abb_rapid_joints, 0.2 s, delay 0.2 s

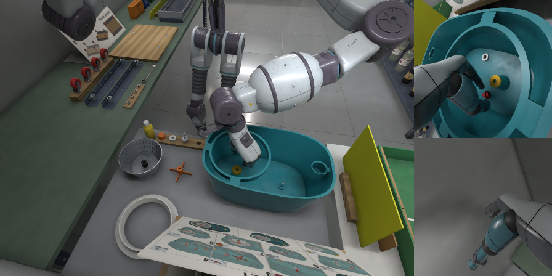R joints 75 14 -27 119 10 -102 99, 727 -32 779, 68 60 -43, 70 -71 11, 119, tips 21 -14 152, 30 130 154, 6 130 155. L joints 66 55 -84 107 52 -98 119, 520 317 88, -34 -14 -93, -34 -90 26, 18, tips 21 -31 153, 23 -85 155, 8 -54 93. Torso joints 551. Camera 973 385 749, -57 -26 -78, -38 92 -2
T_ROB_R: MoveAbsJ [74.7,13.8,-26.8,119.2,10.3,-102.3,99.4], vmax, fine, tool0;
T_ROB_R: g_MoveTo 119.0;
T_ROB_R: Set_thumb [21.3,-13.6,151.9];
T_ROB_R: Set_index [29.9,129.6,153.6];
T_ROB_R: Set_middle [5.8,130.3,154.5];
T_ROB_L: MoveAbsJ [65.7,54.5,-84.4,107.2,52.0,-97.7,118.9], vmax, fine, tool0;
T_ROB_L: g_MoveTo 17.6;
T_ROB_L: Set_thumb [21.3,-31.5,153.1];
T_ROB_L: Set_index [22.9,-84.8,154.6];
T_ROB_L: Set_middle [8.3,-54.2,92.6];
Set_torso [551.3];

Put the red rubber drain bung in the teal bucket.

T_ROB_R: MoveAbsJ [74.8,13.8,-26.8,119.2,10.3,-102.3,99.4], vmax, fine, tool0;
T_ROB_R: Set_thumb [21.2,-13.5,151.9];
T_ROB_L: MoveAbsJ [66.3,54.5,-85.7,107.1,51.8,-96.7,119.5], vmax, fine, tool0;
T_ROB_L: g_MoveTo 17.9;
T_ROB_L: Set_thumb [21.4,-31.3,153.2];
T_ROB_L: Set_index [22.7,-83.9,154.4];
T_ROB_L: Set_middle [8.3,-54.2,92.8];
